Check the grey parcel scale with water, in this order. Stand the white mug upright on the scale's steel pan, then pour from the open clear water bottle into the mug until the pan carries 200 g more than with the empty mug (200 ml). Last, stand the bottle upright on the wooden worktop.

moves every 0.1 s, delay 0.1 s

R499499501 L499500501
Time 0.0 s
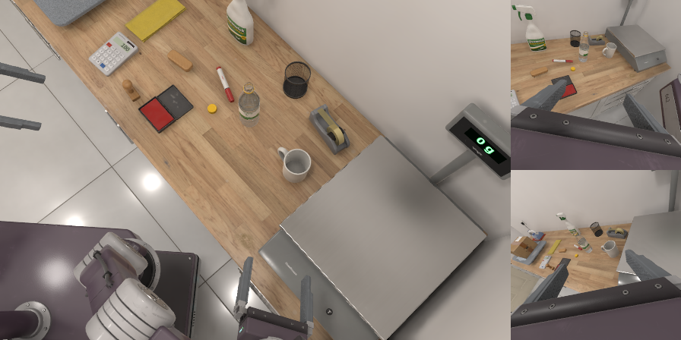C572 R510710272511550586592527473110e457651250 L377719367580560506508498400110e330646308

R500503505
R502508511499499499500
R504515519497499499500
R507521526496498499500
R508526532495497498500
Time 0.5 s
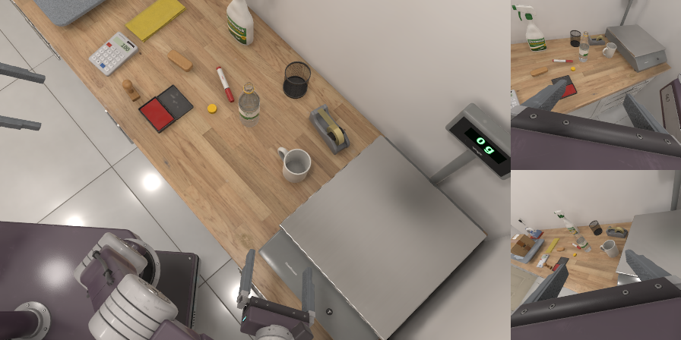C572 R512715277510552585593525473110e458651252 L377719367580560506508498400110e331646308

R509530536493497497500
R510532538492496496500
R510532539492495496500
R510533538491495496500
R510533538490495496500
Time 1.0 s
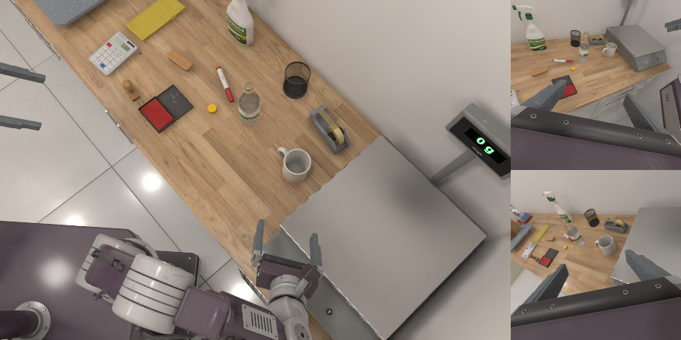C572 R517732297506562579596518479110e464652259 L377719367579560506508498400110e331646308

R510533538490495496500
R510532538490495496500
R510532538491495496500
R510532538491494496500
R511533537491494495500
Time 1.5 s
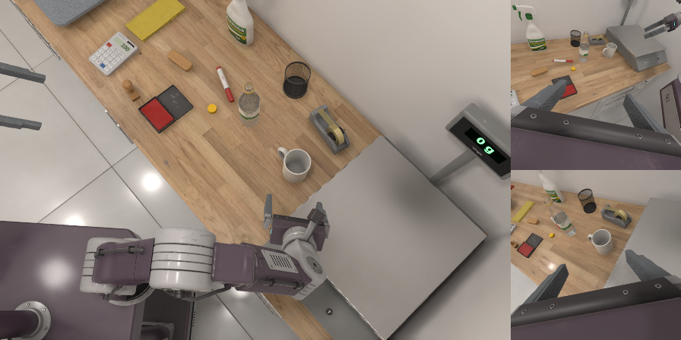C572 R523750317502574567599509487110e473656271 L377719367579560506508498400110e331646308

R511533537491494495500
R510533537492495496500
R509534536493496497500
R507534533495496497500
R505532529496497497500
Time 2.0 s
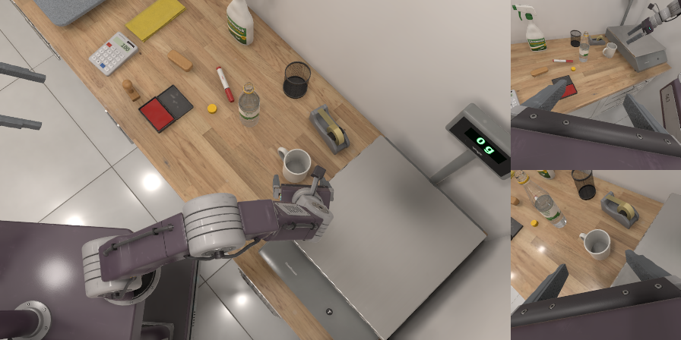C572 R529768336500583556600502497110e482666285 L377719367579560506508498400110e331646308

R503527522497498498500
R501520516
R500512509
hold
hold
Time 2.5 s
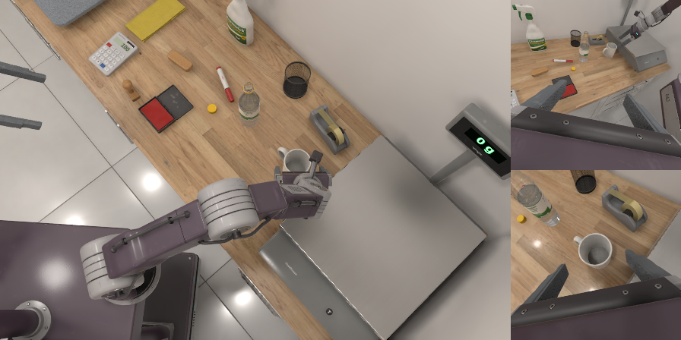C572 R530780345500585553600501500110e487676294 L377719367579560505508498400110e330646308

hold
R499499499
hold
R498499499
R498498499
hold
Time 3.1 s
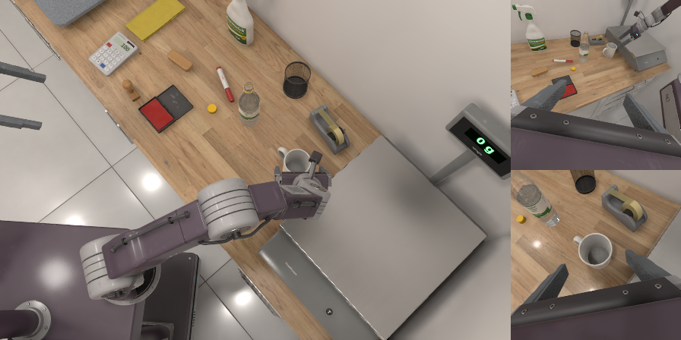C572 R530780345500585553600500499110e487676294 L377719367579560505508498400110e331646308

hold
R499501500
R499510506
R499521513
R499530518
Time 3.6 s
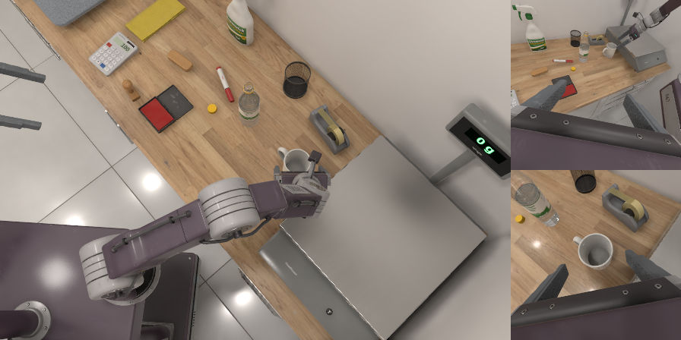C572 R530782347500585553600500500110e487678295 L377719367580560506508498400110e331646308

R499534521
R499532520
R499527517
R499520513
R499514509 L498499498
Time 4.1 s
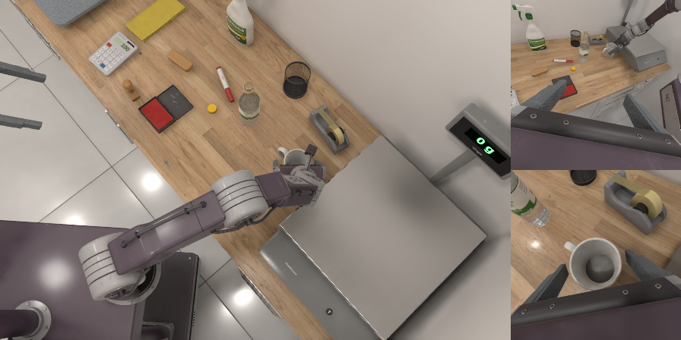C572 R530799357500585553600501500110e491692302 L377719367579560505508498400110e331646308

R499506504
hold
hold
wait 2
R499499500500500500460
R499499500500500500460
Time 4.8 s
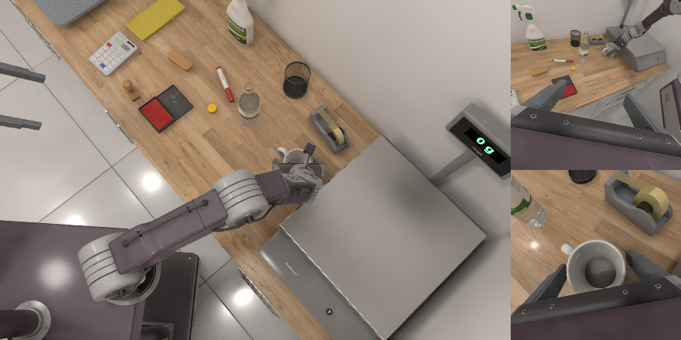C572 R530802359500585553600500499110e491696304 L377719367580560505508498400110e330646308

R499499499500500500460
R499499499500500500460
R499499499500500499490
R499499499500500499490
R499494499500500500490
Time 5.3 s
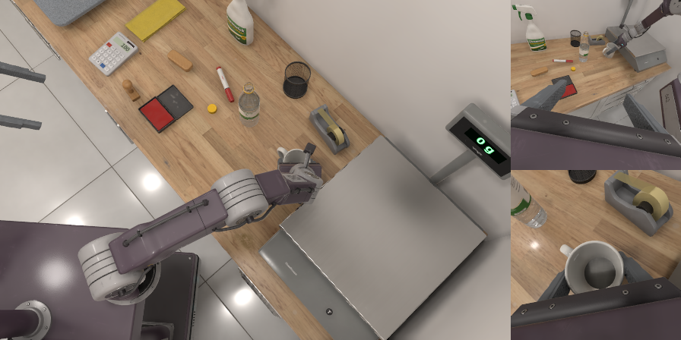C572 R530802359500585553600500499079e491696304 L377719367580560505508498400110e330646308

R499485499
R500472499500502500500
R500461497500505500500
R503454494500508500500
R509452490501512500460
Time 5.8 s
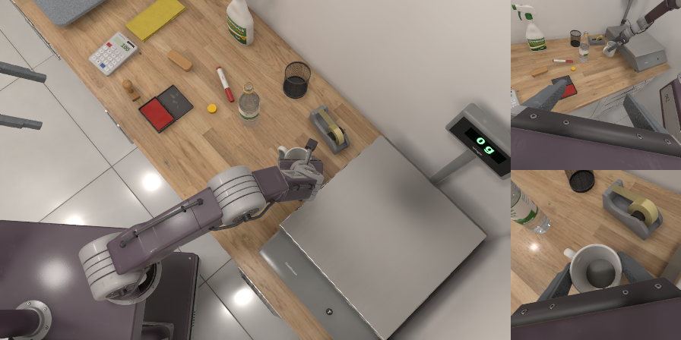C572 R530792359502585552600500496082e489688303 L377719367579560505508498400110e330646308

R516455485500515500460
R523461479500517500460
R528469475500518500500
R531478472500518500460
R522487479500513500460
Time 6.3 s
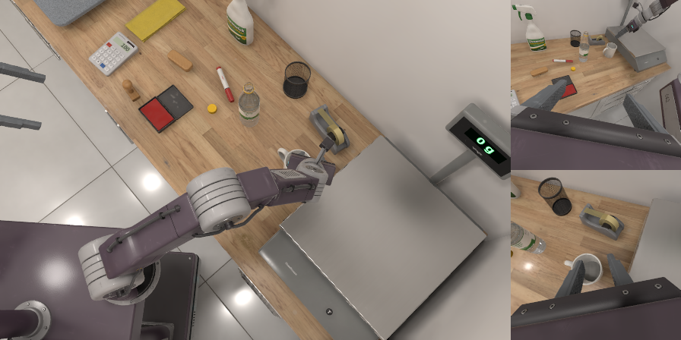C572 R540771350517585551595500469042e483672296 L377719367580560505508498400110e330646308

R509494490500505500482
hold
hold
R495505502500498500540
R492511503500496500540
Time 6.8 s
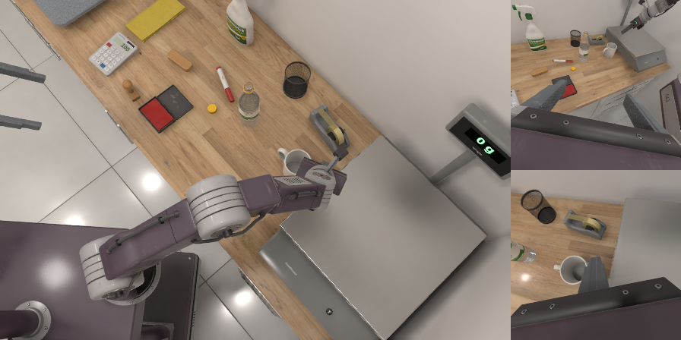C572 R546768345522585548591500459000e483671294 L377719367580560505508498400110e330646308

R490514504500494500540
R489514504500492500540
R489514504500491500540
R489514504500491500540
R489513504500491499529
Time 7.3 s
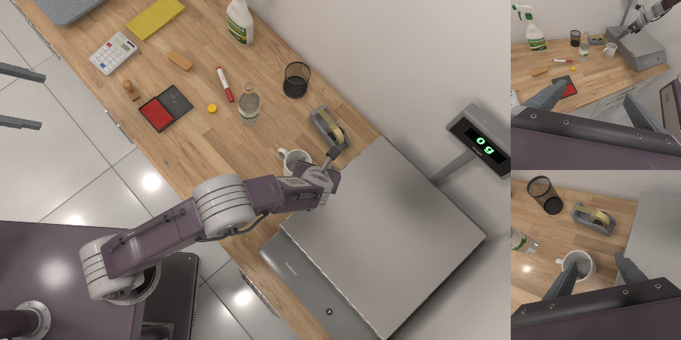C572 R542775347516585550595500470081e486675295 L377719367579560505508498400110e331646308

R489513504501490499500
R489514504501490500500
R489514504500490500500
R489514504500490500500
R490514504500490500500
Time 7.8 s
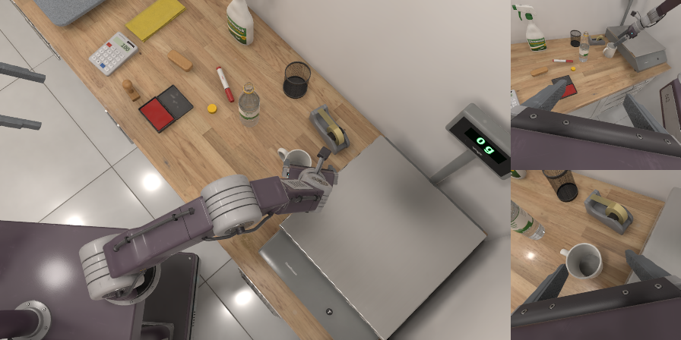C572 R536783350507585553599500487110e488681297 L377719367580560505508498400110e330646308

R490514505500491500500
R492513505500492500500
R492513505500493500500
R493514505500493500500
R495514506500494500500
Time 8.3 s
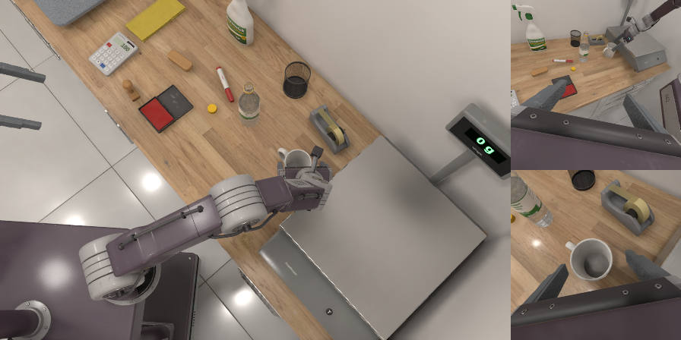C572 R532791353498585553600500503110e491688299 L377719367580560505508498400110e330646308

R495513507501496500500
R496513508501498499500
R497514508500499499500
R498513508
R498511507
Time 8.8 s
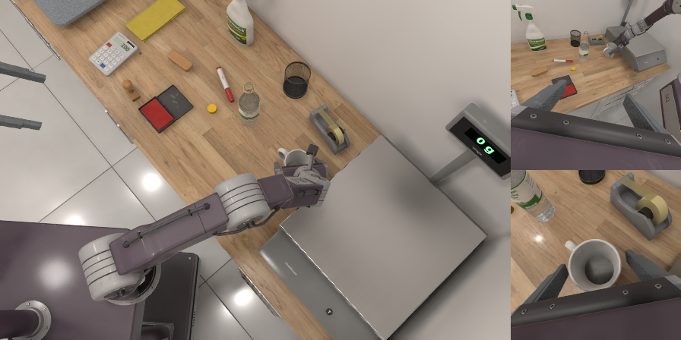C572 R530799357495585553599500510110e492696302 L377719367579560505508498400110e330646308

R498506504
hold
hold
hold
hold
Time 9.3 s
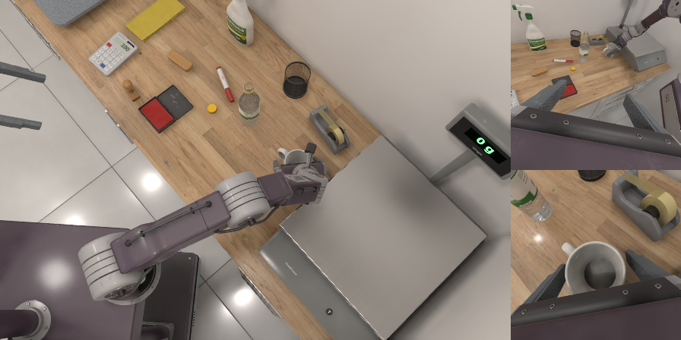C572 R530802359495585553600500510110e492699303 L377719367580560505508498400110e330646308

hold
R499499499500500500460
R499499499500500500460
R499499499500500500460
R499499499500500500460
R499499499500500500490
R499499499500500500490
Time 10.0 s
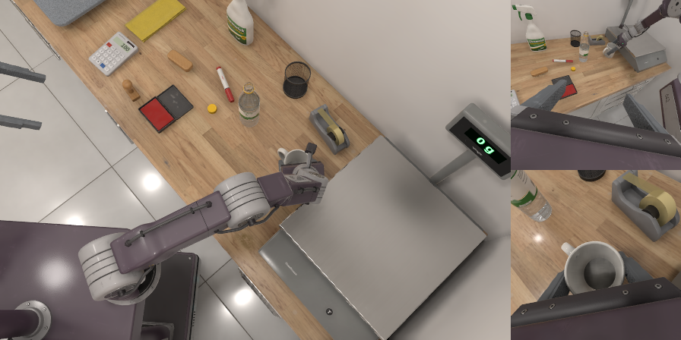C572 R530802359495585553600500510079e492699303 L377719367580560505508498400110e330646308

R498493499500500500490
R498484499
R500471499501502500500
R502458497501506500500
R506451494500511500500
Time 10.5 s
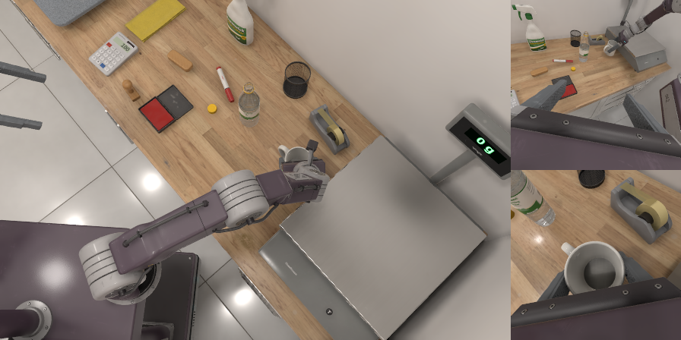C572 R530795359496585553600500507079e491694303 L377719367579560505508498400110e330646308

R511449489500515500500
R517453484500517500500
R523461478500518500500
R528470474500519500500
R531479472500519500500
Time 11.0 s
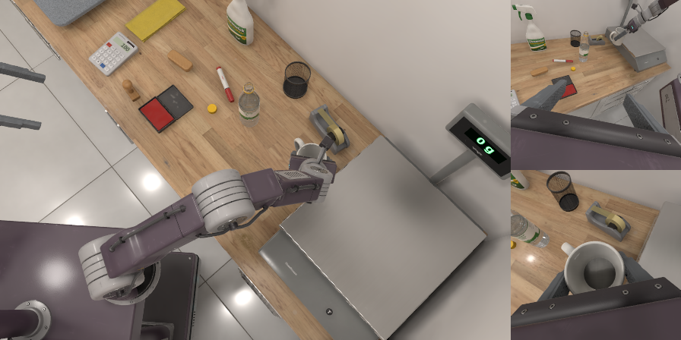C572 R539772351511585552598500479079e485676297 L377719367580560505508498400110e330646308

R532485471500519500500
R531490471500519500500
R530493471500519499500
R530496470500519499500
R531496470500519499500
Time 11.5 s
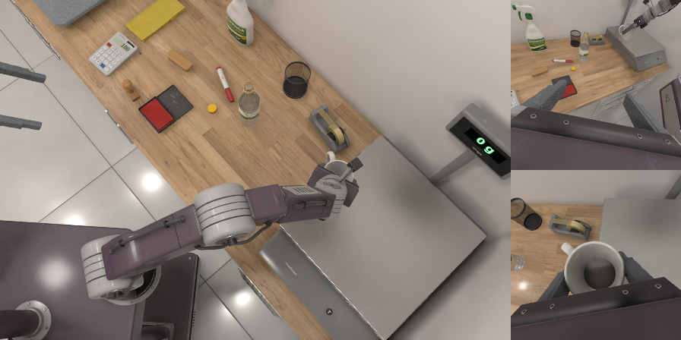C572 R556767336528585545585500447079e486673291 L377719367580560505508498400110e330646308

R531496469500519500500
R533496468500519500500
R534496466500519500500
R536496464499519499500
R538497462499519499500
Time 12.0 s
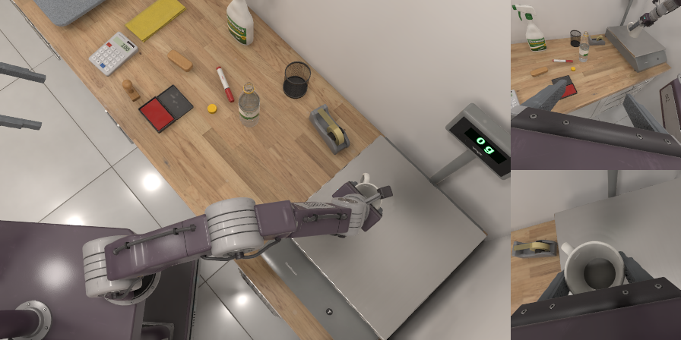C572 R573766320541585533562501421079e490677286 L377719367580560505508498400110e330646308

R535503465500516499500
R529511471500511499500
R519516480500507499500
R509517490
R502511497
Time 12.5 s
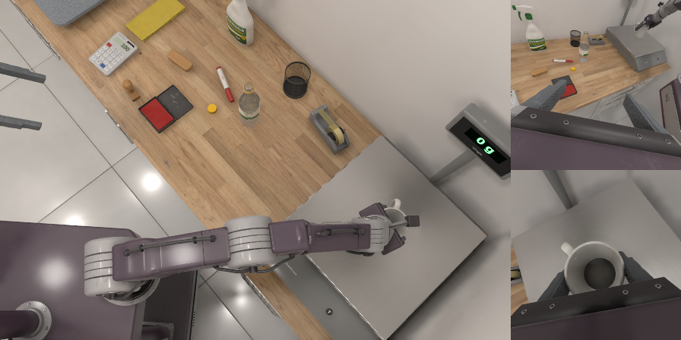C572 R589772305547585524543501410079e496690282 L377719367579560506508498400110e330646308

R499504500
hold
hold
hold
R498500499
R498502499
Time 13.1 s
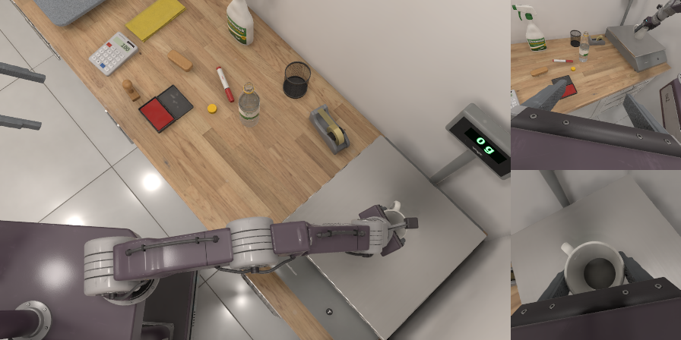C572 R589774305548585523543500410079e497693282 L377719367580560505508498400110e330646308

R498503499
R499502500500500500531
R499500500
hold
R498500499
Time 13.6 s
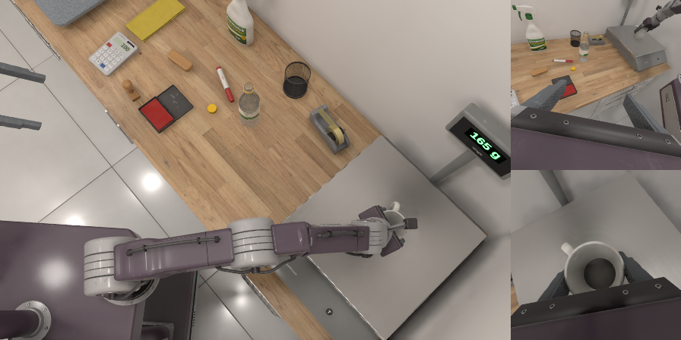C572 R589776305548585523543500410080e497695282 L377719367580560505508498400110e330646308

R498500499
hold
hold
hold
hold
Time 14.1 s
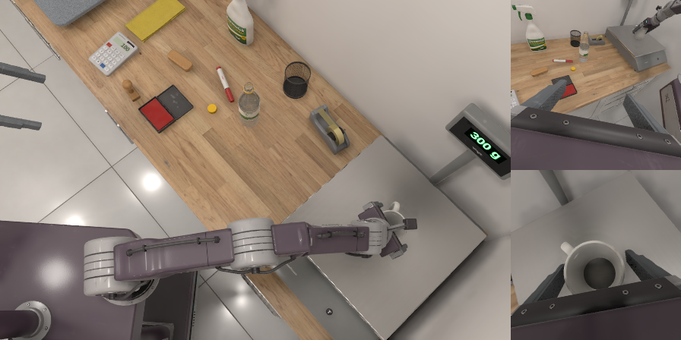C572 R589776305548585523544500410110e497695282 L377719367580560505508498400110e330646308

hold
R498498500
hold
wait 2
R495492498
R490483495
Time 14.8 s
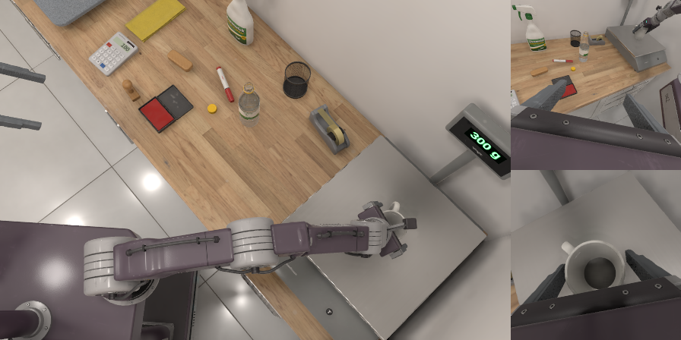C572 R589776305547585523544500410110e497694282 L377719367580560505508498400110e330646308

R484472492
R478465491
R471460493500497499500
R464460498501494498500
R460469507502491498500
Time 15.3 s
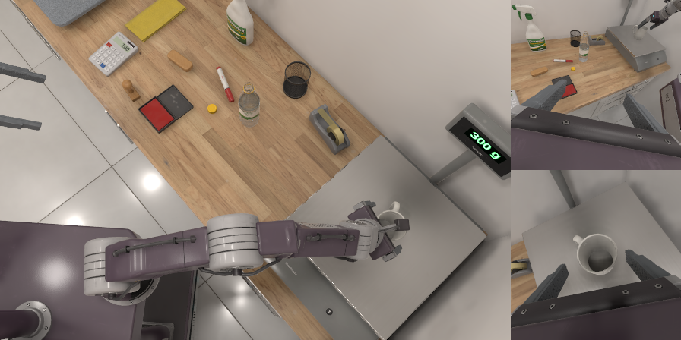C572 R578760302549584525546500411110e490676280 L377719367580560505508498400110e330646308

R460481516502489498500
R464493522502488498500
R469500523502489498500
R472503523502489498500
R473504522503489498500
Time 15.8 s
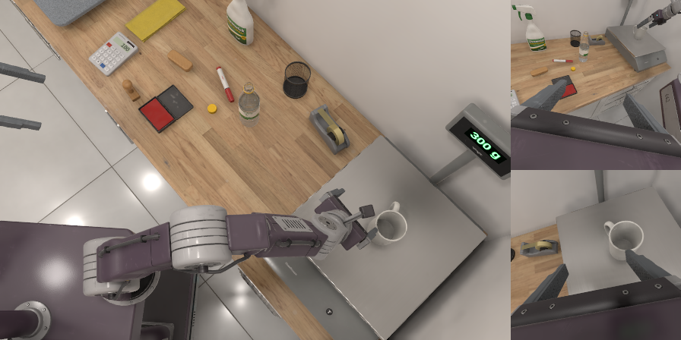C572 R560754311547580536561500421110e478661280 L377719367580560505508498400110e330646308

R473505522503489497500
R473504523503489497500
R470505525503487497500
R467505527504485497500
R464506530505483497500
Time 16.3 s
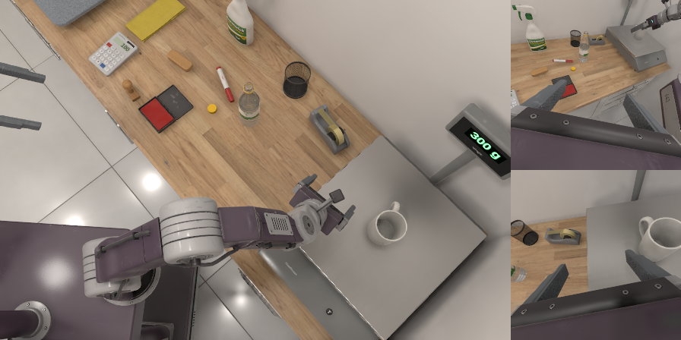C572 R546757324542576550576500435110e475658282 L377719367579560506508498400110e330646308

R462506533506482497500
R460507533506482497500
R458507534506482497500
R457507534507481498500
R456507535507481498500
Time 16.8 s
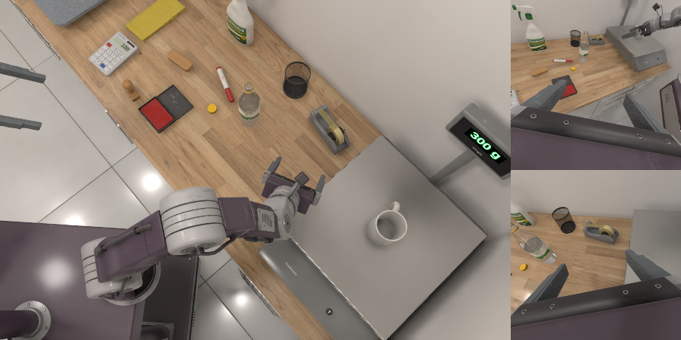C572 R526760341528568568592499462110e475659286 L377719367579560506508498400110e331646308

R455507536507481499500
R454508537506482499500
R455510538506483500500
R459512539506485500500
R467515539505488500500
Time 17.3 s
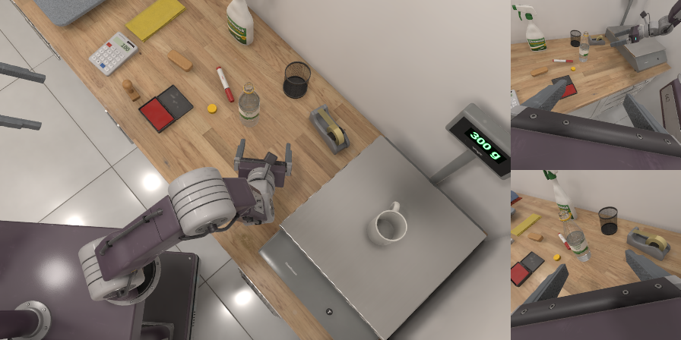C572 R504765361507560580600500492110e477664295 L377719367579560506508498400110e331646308

R476516536504490500500
R486515528
R492511520501497501500
R496506510
hold
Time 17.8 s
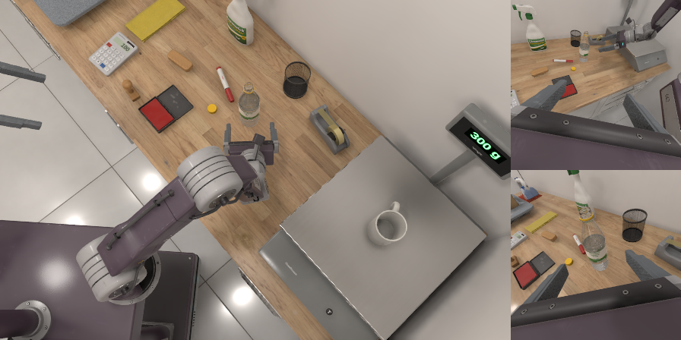C572 R496773376497556583600500504110e479674307 L377719367579560505508498400110e331646308

hold
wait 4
R500499499
hold
hold
hold
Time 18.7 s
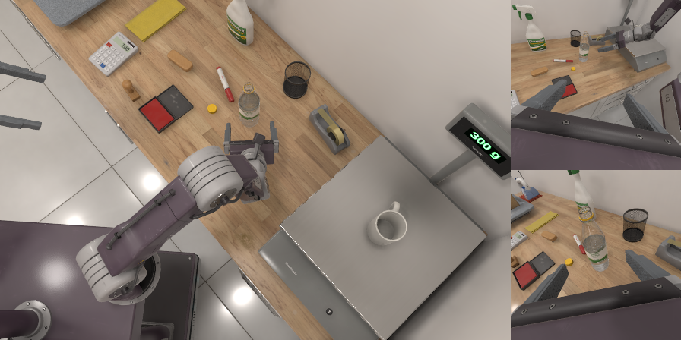C572 R496773376497556583600500504110e479675307 L377719367580560505508498400110e330646308

R498506510
R497513522
R497520532
R497523536
R497524538
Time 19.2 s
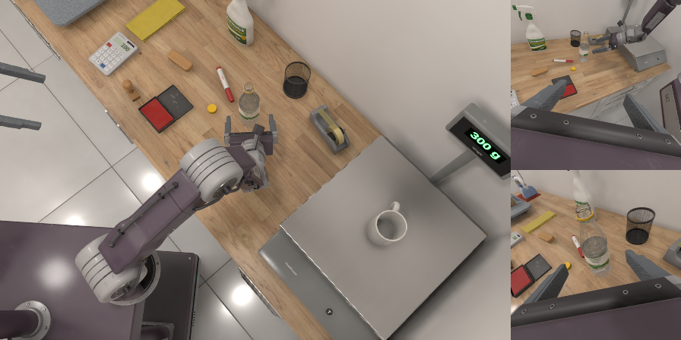C572 R495779386496556583600501504110e479681313 L377719367580560506508498400110e330646308

R497524537
R497521533
R498518528
R498513521
R498509514
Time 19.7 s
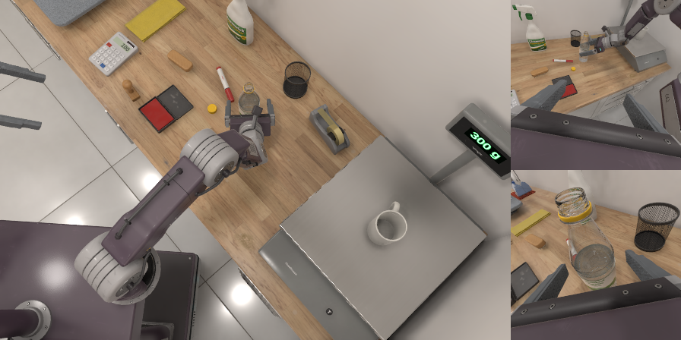C572 R494791404496556583600501505110e476696324 L377719367579560506508498400110e331646308

R499504507
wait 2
R499499499
hold
R500499499500500500460
R500499499500500500460
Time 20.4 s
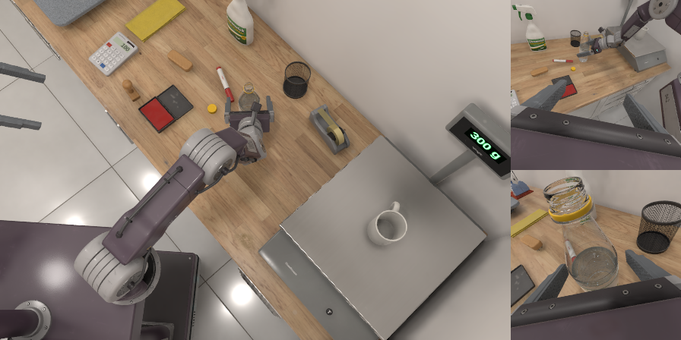C572 R494793407497556583600500504110e475700326 L377719367580560505508498400110e331646308

R499499499501500500460
R499499499501500499460
R499499499500500499460
R499499499500500500490
R499493499500500500490
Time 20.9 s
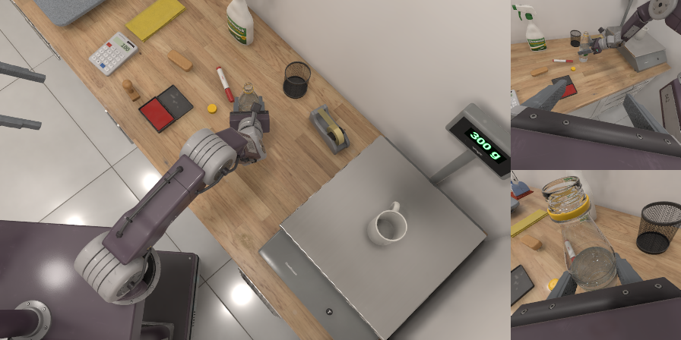C572 R494793407497556583600500504060e475700326 L377719367580560505508498400110e331646308

R499484499500500500490
R500471499
R501459497500501500500
R504451494500503500500
R510447490500505500500
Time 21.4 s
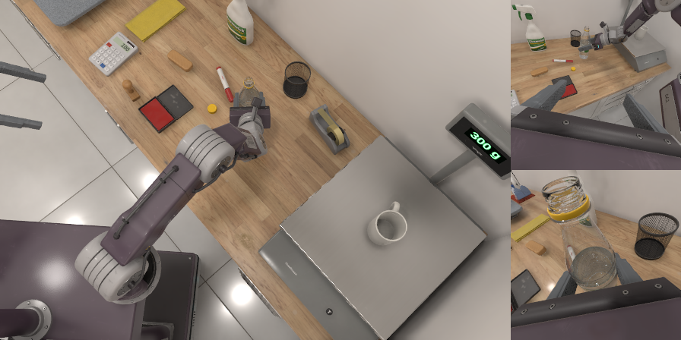C572 R495784407497556583600500503060e474691325 L377719367579560505508498400110e331646308

R517450484501506500500
R525455477501507500500
R531465473500509502500
R532475471498511507500
R531484471498513510500
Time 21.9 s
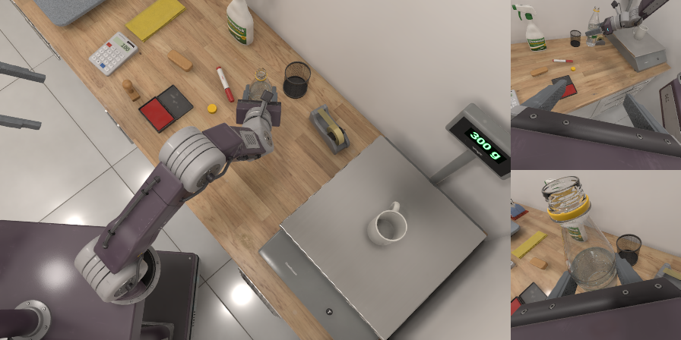C572 R505761398507556582600501491060e472672314 L377719367580560505508498400110e330646308

R530490473498515512500
R527495475499515512500
R525497477500515512500
R523498477500515512500
R522499478500515512500
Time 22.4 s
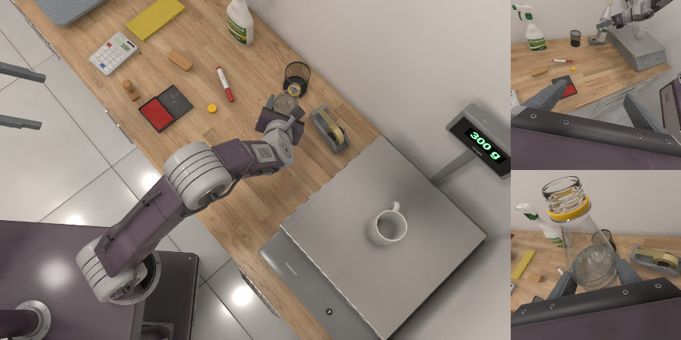C572 R520757385514560578592521467061e475669306 L377719367580560505508498400110e330646308

R521499479501515512500
R521499480502515512500
R520498481503514511500
R519498481503514511500
R519498480504515512500
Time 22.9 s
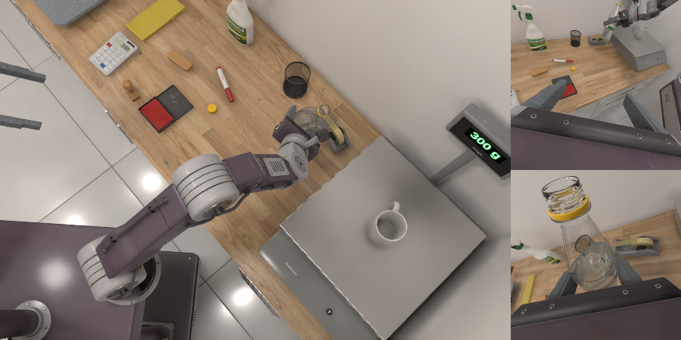C572 R532757374521562575573541445061e478669301 L377719367580560505508498400110e330646308

R519498481504515512500
R519498481505514511500
R520498480505514510500
R520498480506514510500
R520498480507514511500
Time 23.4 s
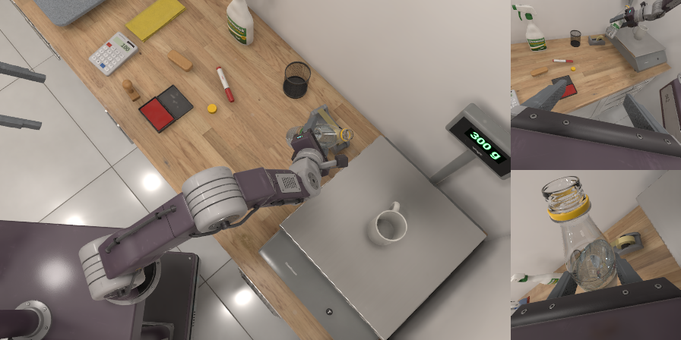C572 R543757365528561574546559434061e482671296 L377719367580560505508498400110e330646308

R521498480508514511500
R522498479508514510500
R522498478509513509500
R523498477510513509500
R525501476510513509500
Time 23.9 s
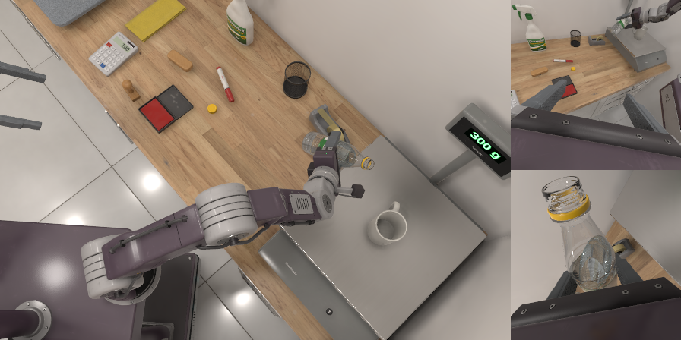C572 R555758355535556575517575436061e487674290 L377719367580560505508498400110e330646308

R526504474510513509500
R524508474510512508500
R521511476510510506500
R516512481508507504500
R510512486505505503500
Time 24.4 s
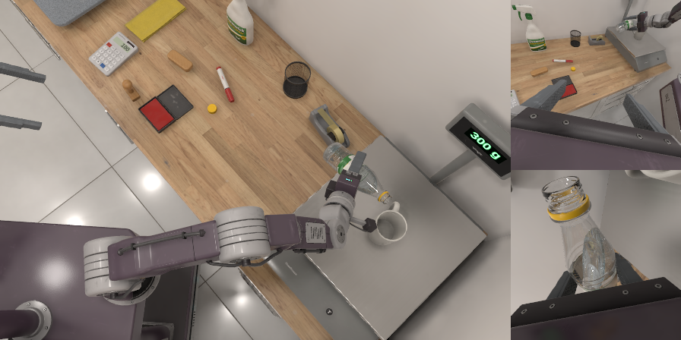C572 R568762342543548576492586450061e493684283 L377719367580560505508498400110e330646308

R504508492503503502500
hold
hold
hold
hold
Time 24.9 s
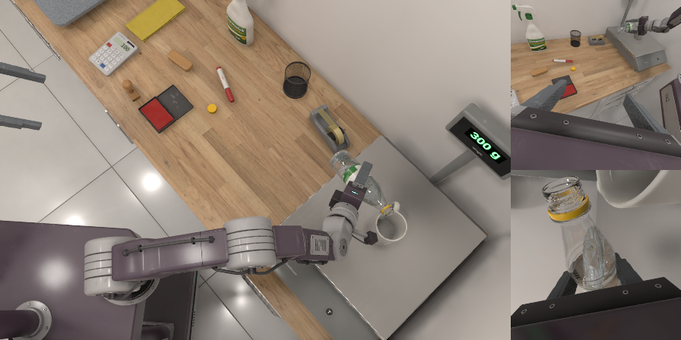C572 R571766338545546577487588455061e496689281 L377719367580560505508498400110e330646308

R499498499
hold
hold
hold
hold
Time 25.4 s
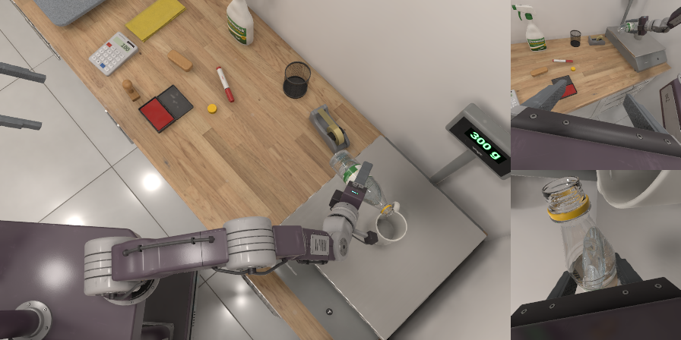C572 R571766338545546577487588455061e496689281 L377719367579560505508498400110e330646308

hold
hold
hold
hold
R498498499
